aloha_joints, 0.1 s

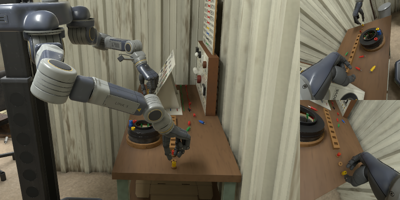R joints 62 82 -115 87 103 -31 -31, 507 -245 54, 0 0 -100, 70 71 0, 21, tips 15 29 124, 24 65 126, 6 65 125, -10 41 66, -21 39 60. L joints 81 74 -101 123 71 -53 -2, 384 189 138, 0 0 -100, -71 70 0, 10, tips 15 -29 125, 15 -65 126, 6 -43 74, -10 -40 66, -21 -39 60. Torso joints 560. Base. Camera 489 -1177 583, -6 94 -33, 100 6 -1
[1.415, 1.287, -1.765, 2.143, 1.245, -0.918, -0.031, 0.11, 0.015, -0.029, 0.125, 0.015, -0.065, 0.126, 0.006, -0.043, 0.074, -0.010, -0.040, 0.066, -0.021, -0.039, 0.060, 1.083, 1.430, -2.003, 1.515, 1.789, -0.537, -0.543, 0.22, 0.015, 0.029, 0.124, 0.024, 0.065, 0.126, 0.006, 0.065, 0.125, -0.010, 0.041, 0.066, -0.021, 0.039, 0.060, 0.560, 0.000, 0.000, 0.000]

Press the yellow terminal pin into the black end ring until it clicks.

[1.415, 1.287, -1.765, 2.142, 1.245, -0.918, -0.031, 0.11, 0.015, -0.029, 0.125, 0.016, -0.065, 0.126, 0.007, -0.043, 0.074, -0.010, -0.040, 0.065, -0.021, -0.039, 0.060, 1.078, 1.409, -2.012, 1.500, 1.778, -0.528, -0.549, 0.23, 0.015, 0.030, 0.124, 0.024, 0.065, 0.126, 0.006, 0.066, 0.125, -0.010, 0.041, 0.065, -0.021, 0.039, 0.059, 0.560, 0.000, 0.000, 0.000]
